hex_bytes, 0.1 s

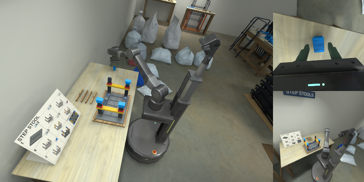R -113 999 1448, 0 100 0, 98 0 18, 56. Base. Camera 1047, 11 68 72, 99 -16 0

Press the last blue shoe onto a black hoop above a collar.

8007FF8558008008007E5800800800
